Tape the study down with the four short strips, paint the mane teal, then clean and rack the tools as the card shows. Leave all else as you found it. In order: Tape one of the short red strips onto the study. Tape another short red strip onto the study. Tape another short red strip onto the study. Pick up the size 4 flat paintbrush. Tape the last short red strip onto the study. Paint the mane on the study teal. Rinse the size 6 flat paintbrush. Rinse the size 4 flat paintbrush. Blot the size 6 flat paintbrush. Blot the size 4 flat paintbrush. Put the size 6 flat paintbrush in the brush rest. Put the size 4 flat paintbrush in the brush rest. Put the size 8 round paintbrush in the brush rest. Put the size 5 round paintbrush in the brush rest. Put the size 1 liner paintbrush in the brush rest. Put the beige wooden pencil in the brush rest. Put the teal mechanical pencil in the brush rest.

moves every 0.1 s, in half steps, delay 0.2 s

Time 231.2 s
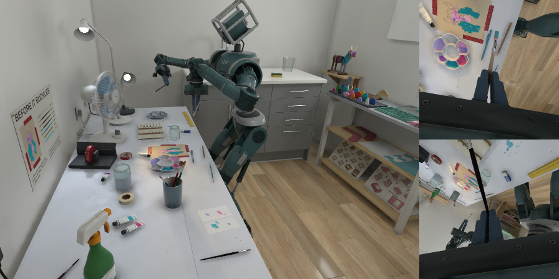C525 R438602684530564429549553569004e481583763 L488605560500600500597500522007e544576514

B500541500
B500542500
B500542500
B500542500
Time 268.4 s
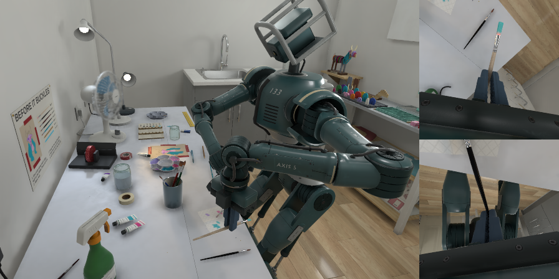C525 R537652470544580541432500573004e497592518 L517623382500600500568500427007e591567364

R502502502
R502502502
hold
R504500503502500498500
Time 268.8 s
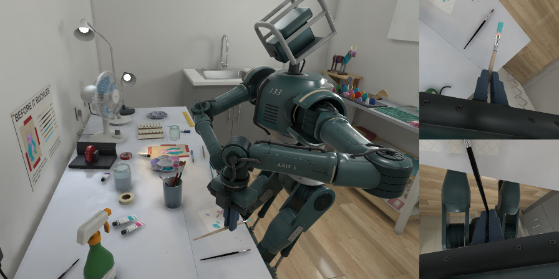C525 R537652470544580541432500573004e497592519 L517623382500600500568500427007e591567364

hold
R502502502
R502502502
R504500503
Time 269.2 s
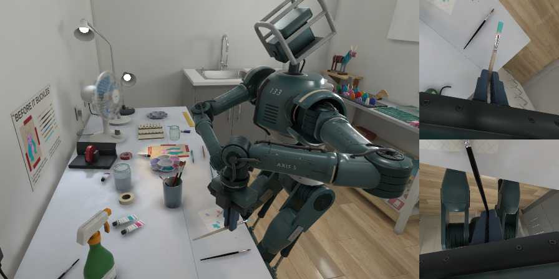C525 R538652471545579542432500573004e497593519 L517623382500600500568500427007e591567364

R504494503
R502488502
R502492502
R502504502
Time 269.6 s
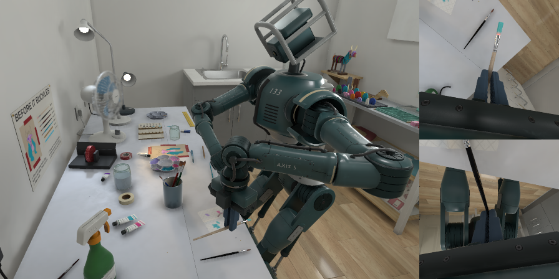C525 R538652471545579542432500573004e497592519 L517623382500600500568500427007e591567364

R502510502
R502510500
R502508500
hold
